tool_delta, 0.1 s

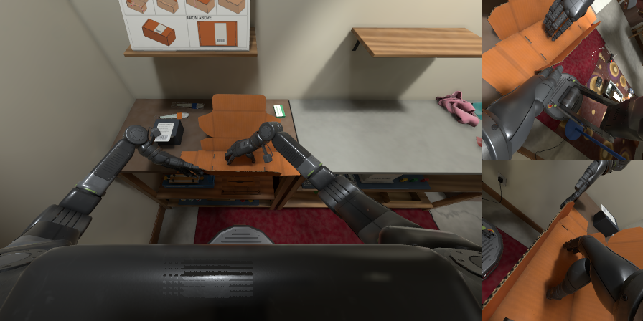R -1 636 380, -3 100 2, -100 -3 -3, 96, tips 16 -11 123, 21 105 125, 4 105 125, -12 107 121, -28 104 102. L -223 558 235, 32 40 -86, -59 -63 -51, 29, tips 55 -104 75, 27 -143 97, 4 -153 102, -18 -142 101, -40 -123 85. Base. Head 0 58. Camera 1412, 0 85 52, 100 0 0

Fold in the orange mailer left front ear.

R504497519504502500499t497503500i500501500m498509501r500500500l500500500 L503489479500500500501t501501500i500500501m500500500r500497496l500500500 B500500500
